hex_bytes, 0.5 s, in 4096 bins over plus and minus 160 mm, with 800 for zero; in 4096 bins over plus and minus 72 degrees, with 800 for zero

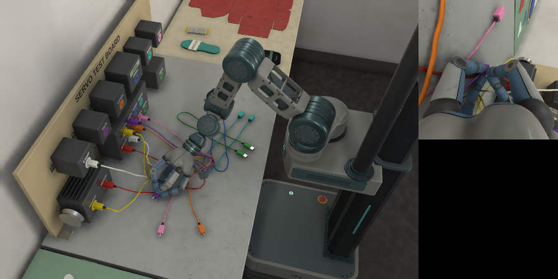R -154 1084 713, -62 54 -57, -76 -60 27, 10, tips 0 -20 155, 8 0 150, 0 9 150, -19 0 155. Base. Camera 1932, 1 76 65, 100 -1 0

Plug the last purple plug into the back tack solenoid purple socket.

92B84C71A7FD808808FFF80080580E81280083B80080F8437FE80080D800800800
